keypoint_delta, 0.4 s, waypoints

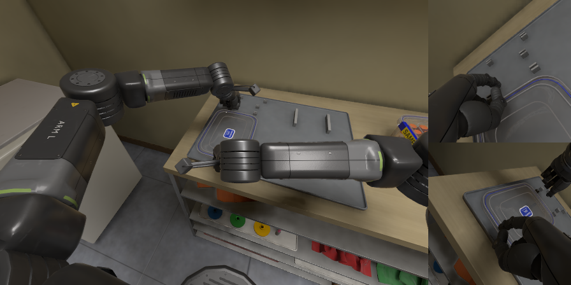R 13 442 284, 0 100 0, -10 0 100, 0, tips 33 78 95, 29 110 122, 5 40 64, -10 37 59, -22 38 54. L 57 441 560, 0 100 0, -33 0 -94, 0, tips 33 -78 95, 29 -110 121, 6 -40 64, -10 -38 59, -22 -38 55. Base. Head 19 43. Camera 1334, -2 74 67, 100 3 0

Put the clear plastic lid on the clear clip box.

R502500500499500500499500500t499501500m500500501r500500500l500500500 L502499499499501500499501500t500500500i500500500m500501500r500500501l500500500 B500500500
